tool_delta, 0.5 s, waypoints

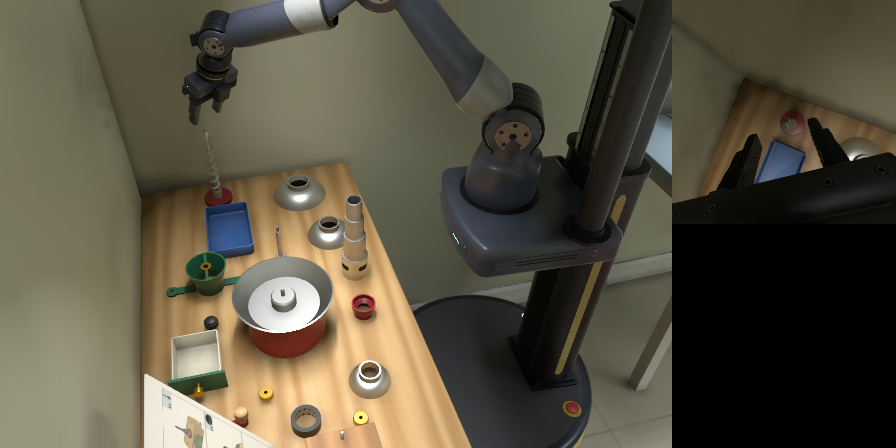R -309 688 1167, -31 92 26, 64 0 77, 56. Camera 942, -2 66 75, 100 3 0

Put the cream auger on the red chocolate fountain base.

R493499530500500500467
